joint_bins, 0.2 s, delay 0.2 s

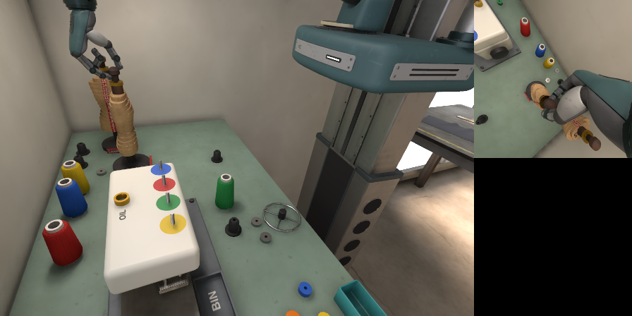R joints 20 53 75 53 -40, 586 -197 307, -56 -21 -80, 75 28 -60, 11, tips 15 28 124, 15 65 125, 6 44 66. Torso joints 867. Base. Camera 465 510 478, -27 -79 -54, -96 28 7

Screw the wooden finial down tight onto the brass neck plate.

133 125 134 125 204 0 128 128 128 128 128 128 128 128 127 128 128 128 128
